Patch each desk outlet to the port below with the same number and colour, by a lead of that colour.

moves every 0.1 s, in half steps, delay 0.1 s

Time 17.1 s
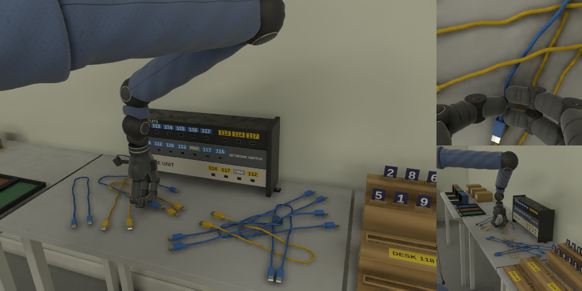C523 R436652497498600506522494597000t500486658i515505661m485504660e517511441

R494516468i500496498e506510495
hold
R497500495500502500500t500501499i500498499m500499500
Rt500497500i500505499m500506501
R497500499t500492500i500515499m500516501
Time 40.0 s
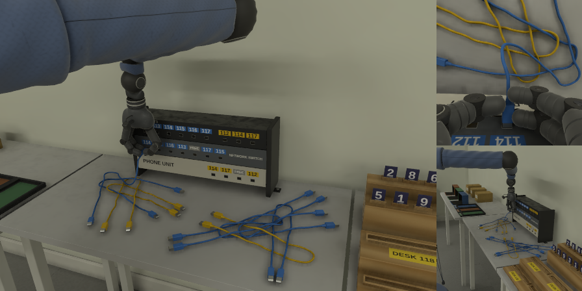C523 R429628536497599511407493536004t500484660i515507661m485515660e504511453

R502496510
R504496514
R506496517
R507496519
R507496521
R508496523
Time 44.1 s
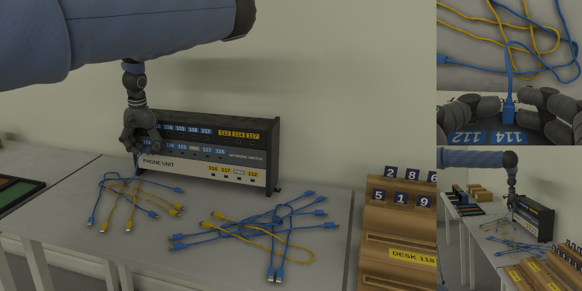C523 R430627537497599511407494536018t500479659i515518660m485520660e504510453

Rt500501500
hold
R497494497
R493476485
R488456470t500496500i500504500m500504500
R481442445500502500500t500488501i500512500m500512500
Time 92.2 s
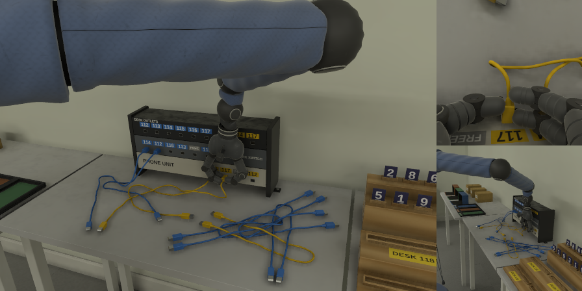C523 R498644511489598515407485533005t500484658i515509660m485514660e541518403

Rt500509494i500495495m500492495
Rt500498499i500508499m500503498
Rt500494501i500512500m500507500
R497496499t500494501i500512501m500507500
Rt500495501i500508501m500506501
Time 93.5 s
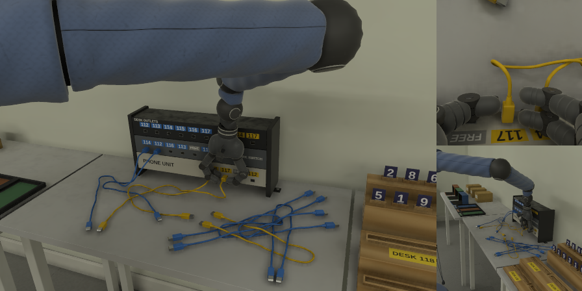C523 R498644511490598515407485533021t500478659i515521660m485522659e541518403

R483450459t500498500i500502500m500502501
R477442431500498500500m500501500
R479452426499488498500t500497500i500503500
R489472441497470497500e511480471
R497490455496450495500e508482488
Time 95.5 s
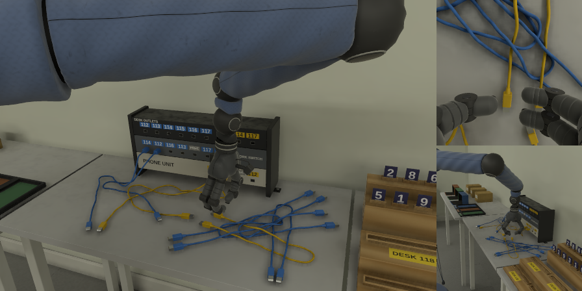C523 R498644474493600502441497419027t500475659i515524660m485524660e548511385

R495516504500498500500
R493534510
R491546509500496500500
R494548505502496499500
R498538501
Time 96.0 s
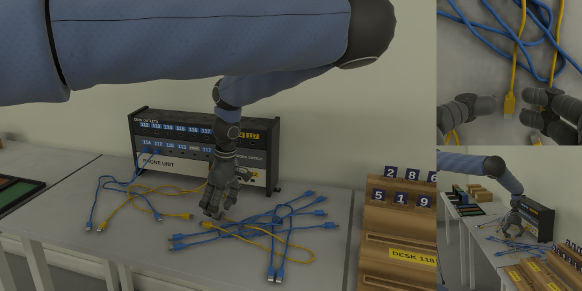C523 R497651476492600501443497418027t500475659i515524660m485524660e547514389

R497524499
R497508499
hold
hold
hold
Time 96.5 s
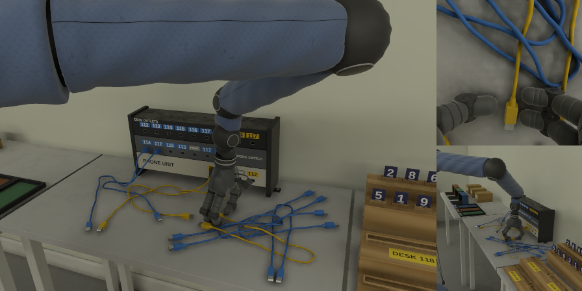C523 R497656476493600502443497418026t500475658i515524659m485524660e546517390

hold
Rt500505501i500496501m500495500
hold
Rt500505501m500495500
Ri500496501m500495500
Rt500502501i500496501m500495500
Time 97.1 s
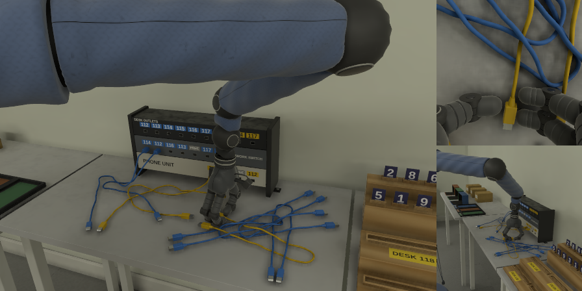C523 R497656476493600502443498418018t500480658i515520659m485519660e546517390

Rt500502501i500496501m500495500
Rt500503501i500496501m500495500
Rt500498500i500496501m500499499
Ri500496501m500500499
Ri500496501
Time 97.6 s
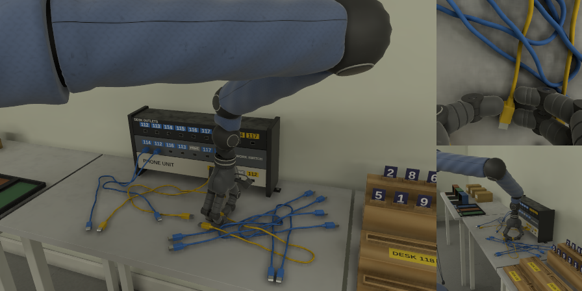C523 R497656476493600502443498418011t500481658i515514659m485514661e546517390

Ri500496501
R499502498i500496501
Ri500496501
Ri500496501
Ri500496501
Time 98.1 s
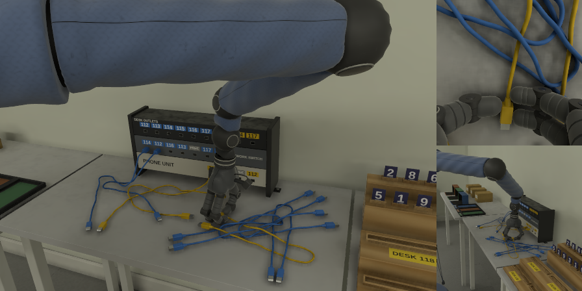C523 R497656476493600502443498418010t500480658i515510659m485515660e546517390

Ri500496501
Rt500504499i500499500m500497499
Rt500513495i500493496m500491495
Rt500520489i500487492m500485491
Rt500521488i500484491m500483490
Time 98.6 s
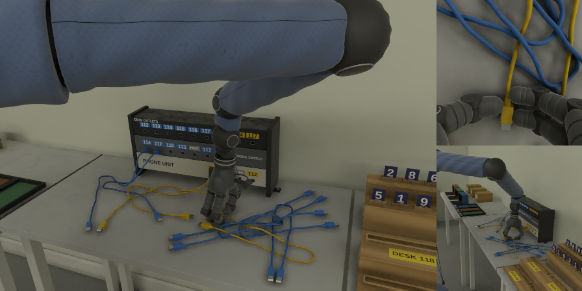C523 R497656476493600502443498418007t500482657i515508659m485514659e546517390

hold
hold
R499496498m500483491
R499486498
R500472500e502486499
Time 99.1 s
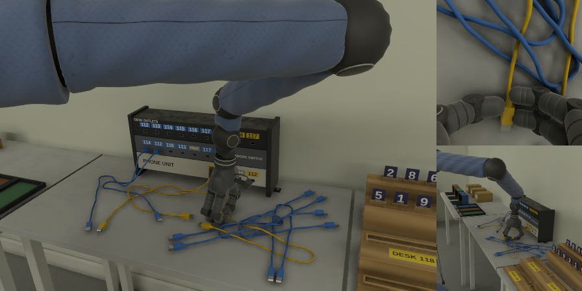C523 R497656476493600502443497418005t500483657i515508659m485514659e546517390

R500456504t500517490i500485492m500485492
R504448509t500514493i500488494m500487494
R508452512
R508464512i500487493
R505482506
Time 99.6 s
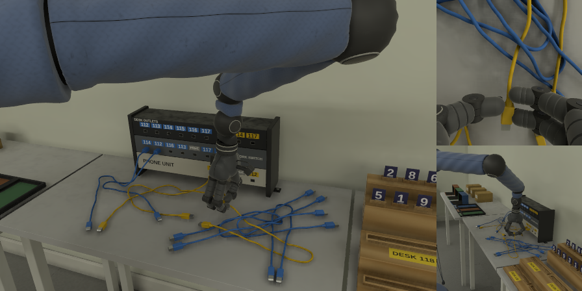C523 R498645478493600502443498418006t500483658i515509660m485514660e547512388

R501494502t500517491i500485492m500484492
Rt500519489i500484491m500483491
Rt500521487i500482489m500481489
hold
hold
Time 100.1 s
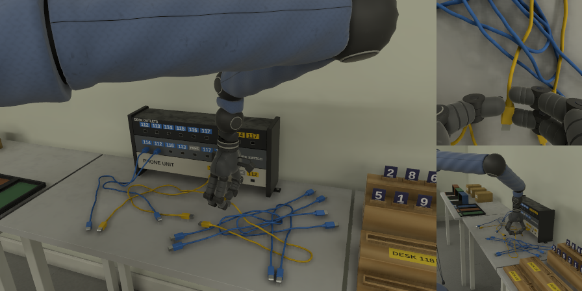C523 R499644479492600502443497418005t500484658i515508660m485514660e547511388

R496494482500514500500
R495492465498532501500
R507494457498548501500e512506455
R520496462498560501500e513508452
R534496482498570501500e511510462
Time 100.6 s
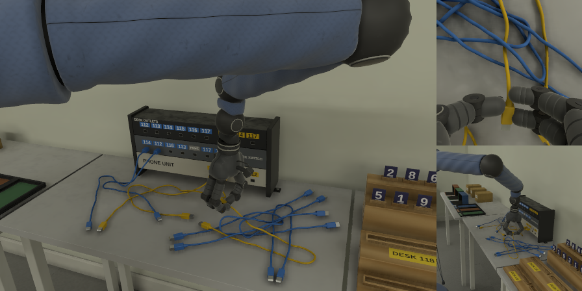C523 R500644472493600503424497435005t500484658i515508660m485514660e549512382

R537494505498572501500e504510476
R533486524498572501500e500504496
R526482532499572503500e499504503
R519478537501570502500e499502512
R518478540500568500500e495500518
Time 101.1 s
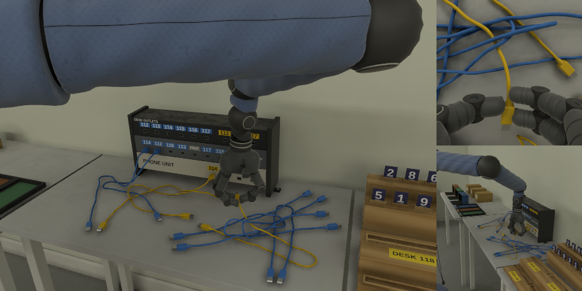C523 R509641476494600507400494496005t500484658i515508660m485514660e550513377

R515486542500558500500
R515498546502546499500
R520512553502526499500
R523520560
R519514555t500518490i500484491m500483491
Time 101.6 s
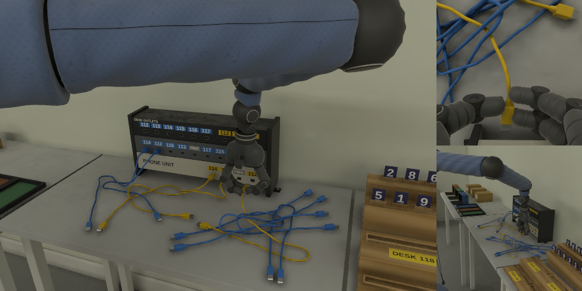C523 R514642489497600509407494536005t500484658i515508660m485514660e548514384

R511506539t500517490i500485491m500484491
R506500517
Rt500515491i500486492m500486492
hold
hold
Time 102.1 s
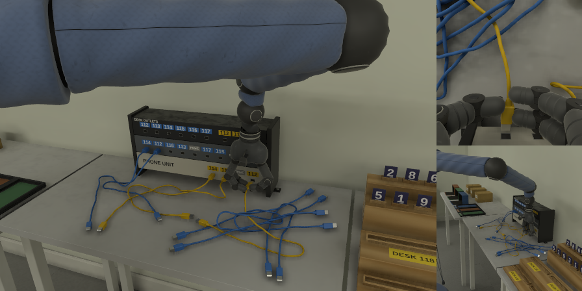C523 R517644496497600509407494535005t500484658i515508660m485514660e546516391

hold
hold
hold
R500498504502496504500e499498507
R502500510503492505500
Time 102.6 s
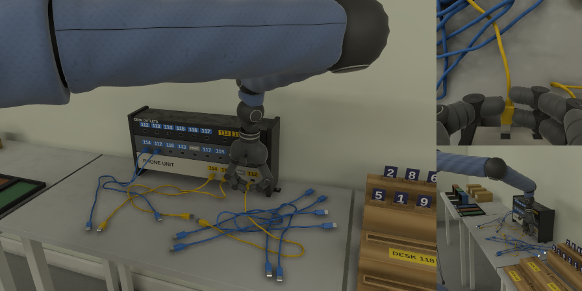C523 R517644496497600509406494535005t500483658i515508660m485514661e546516391

R503498512
R502498508
R500496504
R500498504
R502496504
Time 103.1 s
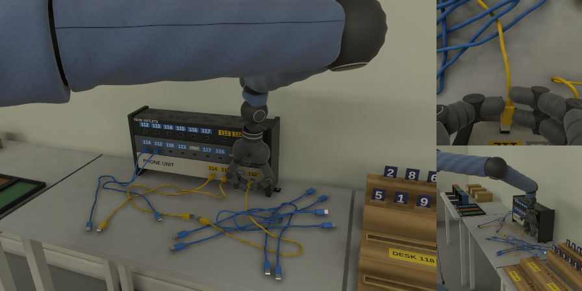C523 R518644499494599510406491532005t500483658i515508660m485514661e546516393

R500496504
R500496504
R500496504
R501496506
R502496508t500516491m500485492
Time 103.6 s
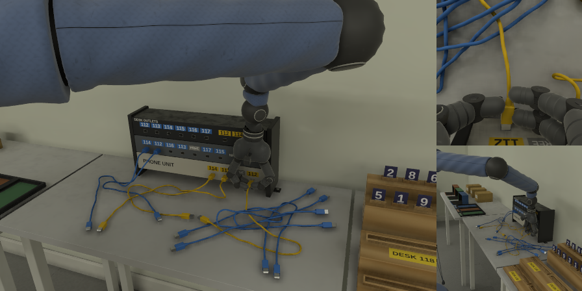C523 R518644500494599510406491532005t500483658i515508660m485514661e545516394

Rt500518489i500484490m500483490
R500496504t500520487i500482489m500481489
Rt500521487
hold
hold
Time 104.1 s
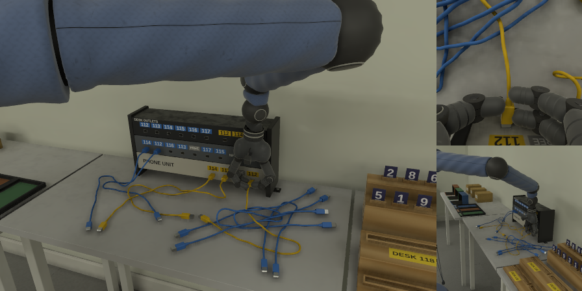C523 R519644501494599510406491532005t500484658i515508660m485514660e545516394

R500496504
R502496508502500499500
R503496512
R504496514
R503496516
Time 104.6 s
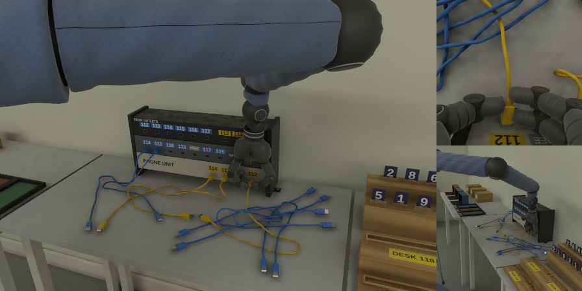C523 R519644502494599511405491531005t500484658i515508660m485514660e545516394

R504496518
R506494517
R506494517
R507496521
R509496524
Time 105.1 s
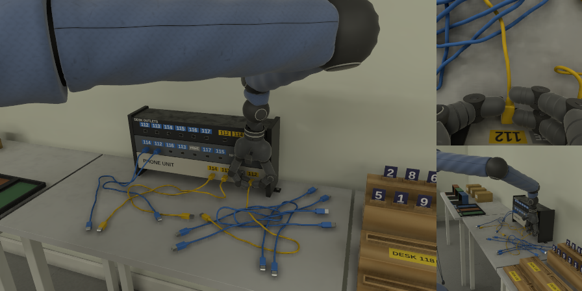C523 R520644503494599511405491531005t500484658i515509660m485514660e544516396

R509494529
R510494531
hold
R512494530
hold
hold
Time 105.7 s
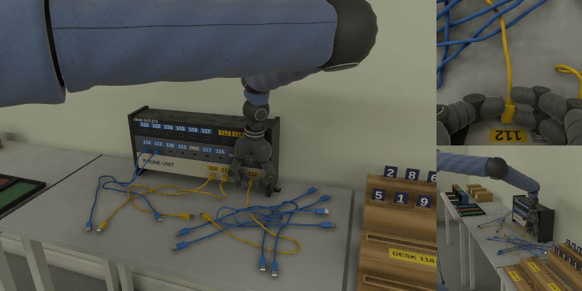C523 R520644503494599511405491531005t500484658i515510660m485514660e544517396

R504494514
R499494503
R497496499
R497494499
hold
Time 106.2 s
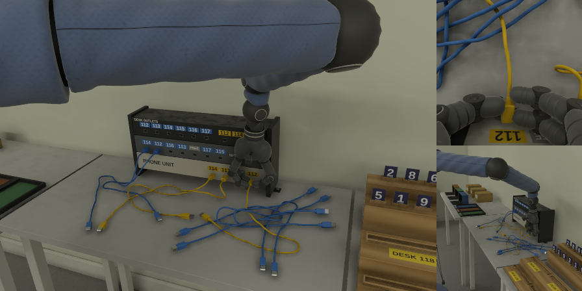C523 R520644503494599511405491531005t500484658i515509660m485514660e545517395

hold
Rt500518489i500483490m500483490
Rt500509495i500494495m500492495
Rt500498500i500507499m500503499
R498496501t500494501i500511500m500507500
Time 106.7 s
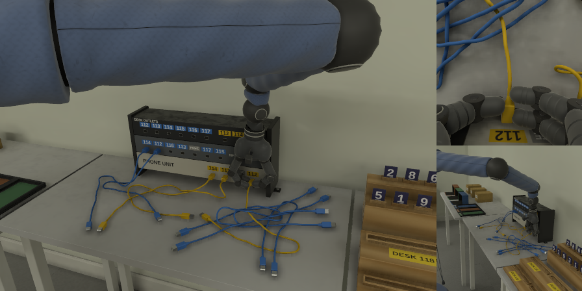C523 R520644503494599511405491531007t500483658i515510660m485514661e545517395

Rt500493501i500511500m500507499
R495492498m500506499
R492476486t500498500i500503500m500505500
R487456471t500498500i500502500m500504500
R472444444i500502500m500502500
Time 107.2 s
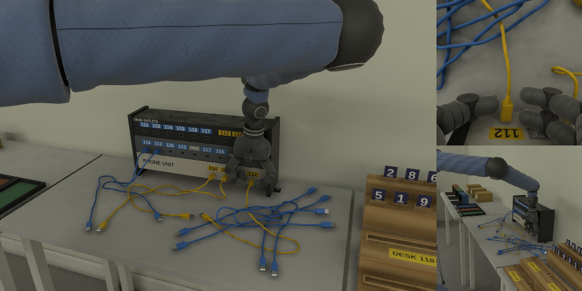C523 R519641502495599511405491532023t500477659i515522660m485523660e545516394

R460444426500498500500t500498500m500501500e521474440
R457462434500482500500
R459482453498464501500i500501500
R454498462498444501500
R448500462498430501500
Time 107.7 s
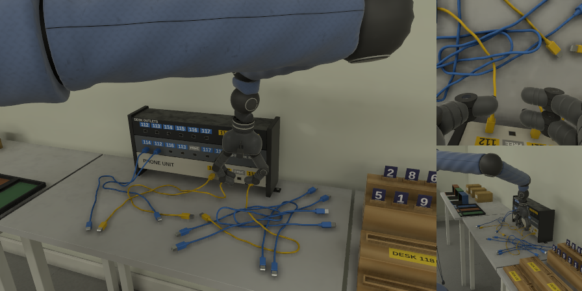C523 R509632487493599510401492514027t500475659i515524660m485524660e549511382

R445498466497422499500e497490512
R442492474499416498500e495482522
R442490483500416500500
R444488488500414500500
R447488494499416498500
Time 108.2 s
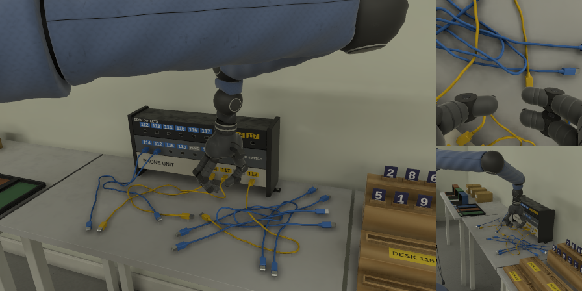C523 R495632480489599503417493444027t500475659i515524660m485524660e548508385

R446486498499416498500e482478552
R449486499500416500500
R449484499500414500500
R449486499502414499500
R449484504502414499500e476478553
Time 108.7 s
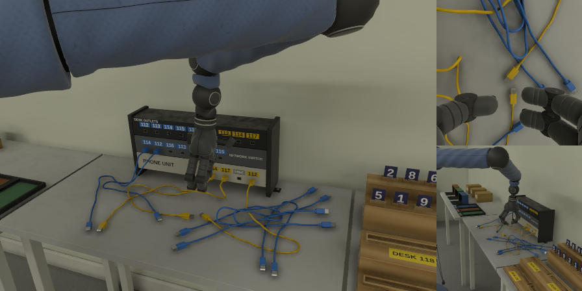C523 R482629479491599495481493402027t500475659i515524660m485524660e544503397

R451484503500416500500e472474555
R449484504500416500500e473476552
R451484503503416501500e474480545
R449486504503414501500e472478548
R449488504500414500500e469482552
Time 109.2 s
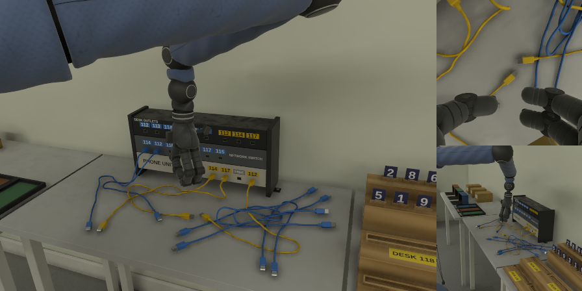C523 R469625480496600492556495417027t500475659i515524660m485524660e537496411

R447488504500416500500e468482550
R444492504501416502500e465484549
R443496504501416502500e468482545
R443504504501416502500e463490550
R444516504501416502500e462500551
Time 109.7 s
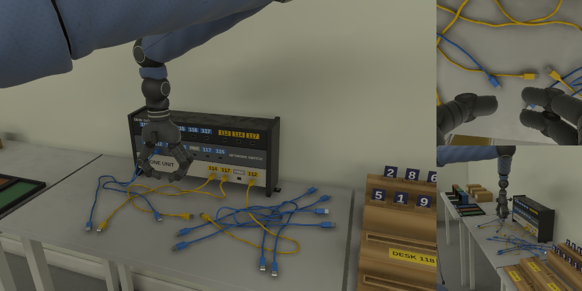C523 R456624482503600492598496481027t500475659i515524660m485524660e527491424

R455536503501420502500e471510542
R471552500501426502500
R486552498501440502500
R492548497501456502500
R497546499500478500500
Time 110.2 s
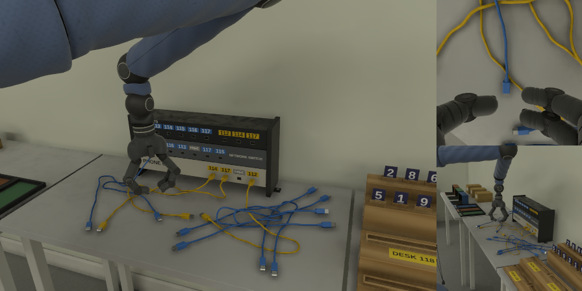C523 R448636482506600494590497544027t500475659i515524660m485524660e519493436

R497544499502492499500
R497528499
hold
hold
hold
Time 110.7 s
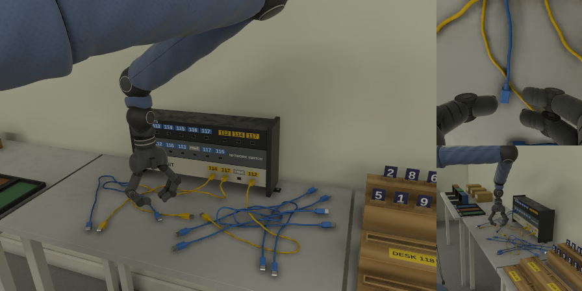C523 R448644483507600495586497551027t500475659i515524660m485524660e518499438

hold
R496514495500502500500
R493530494
R492540493500502500500
R494538496501504502500e496528506
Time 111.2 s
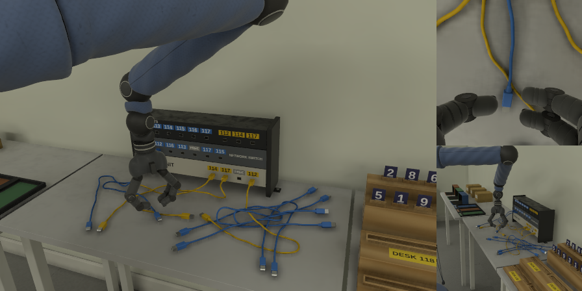C523 R447648482506600495587497550027t500475659i515524660m485524660e518501439

R497532497
R497522497
R489510496500504500500
R483504492500506500500
R483506492500508500500
